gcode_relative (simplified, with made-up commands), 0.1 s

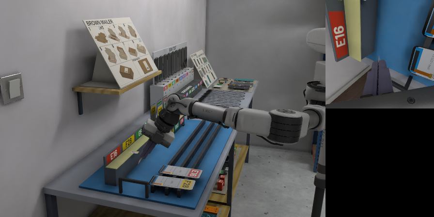R 894 9 127, 54 -5 -84, -84 2 -54, 0. Camera 894 1137 632, -6 -96 -28, -100 6 -1

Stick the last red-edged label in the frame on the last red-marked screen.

G91 G1 X-15.2 Y-2.2 Z-1.7 A-0.3 B2.9 C6.8 S0.5
